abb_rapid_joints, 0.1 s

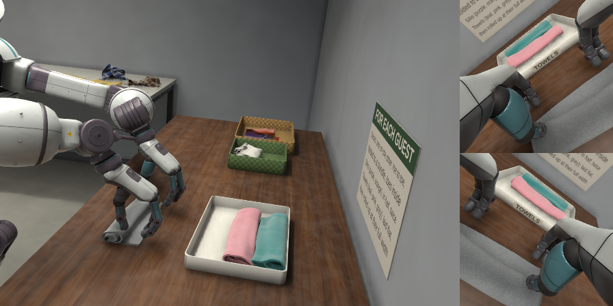R joints 138 57 -109 100 70 -56 50, 831 -303 845, -6 0 -100, 100 4 -6, 37, tips 22 29 153, 30 87 155, 6 87 154. L joints 113 16 -76 88 48 -84 63, 838 -124 844, -6 -1 -100, -99 11 6, 37, tips 21 -29 153, 30 -86 154, 6 -87 154. Torso joints 291. Base. Camera 1151 -1237 1402, -10 94 -33, 99 14 9
T_ROB_R: MoveAbsJ [137.9,56.8,-109.3,100.4,69.9,-55.8,49.7], vmax, fine, tool0;
T_ROB_R: g_MoveTo 36.8;
T_ROB_R: Set_thumb [21.7,29.4,153.1];
T_ROB_R: Set_index [29.6,86.6,154.7];
T_ROB_R: Set_middle [5.9,86.6,154.0];
T_ROB_L: MoveAbsJ [113.2,15.9,-76.1,88.4,48.0,-83.9,63.0], vmax, fine, tool0;
T_ROB_L: g_MoveTo 36.9;
T_ROB_L: Set_thumb [21.5,-29.1,152.9];
T_ROB_L: Set_index [29.5,-86.3,154.4];
T_ROB_L: Set_middle [5.5,-86.5,154.4];
Set_torso [290.9];
Set_base [0.0,0.0,0.0];

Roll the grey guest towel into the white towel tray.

T_ROB_R: MoveAbsJ [138.1,57.0,-109.9,101.0,68.4,-54.9,50.8], vmax, fine, tool0;
T_ROB_R: g_MoveTo 37.2;
T_ROB_R: Set_thumb [21.7,29.6,153.1];
T_ROB_R: Set_index [29.9,86.7,154.0];
T_ROB_L: MoveAbsJ [113.4,16.0,-76.8,88.8,47.2,-83.6,63.5], vmax, fine, tool0;
T_ROB_L: g_MoveTo 37.2;
T_ROB_L: Set_thumb [21.4,-29.2,152.9];
T_ROB_L: Set_index [29.5,-86.2,154.5];
T_ROB_L: Set_middle [5.5,-86.5,154.5];
Set_base [0.0,0.1,0.0];
